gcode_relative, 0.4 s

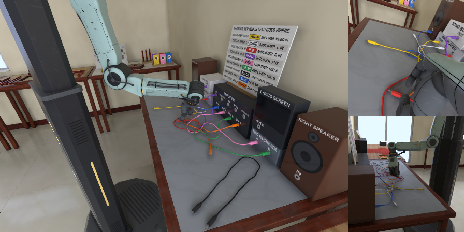R 381 -153 824, -17 24 -95, 82 58 0, 9, tips 22 36 129, 23 77 131, 8 52 89, -14 49 80. Base. Camera -220 -746 1310, 59 65 -49, 71 -70 -6

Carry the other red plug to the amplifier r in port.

G91 G1 X-6.3 Y7.1 Z-21.0 A-0.3 B0.4 C-1.0 S9.4
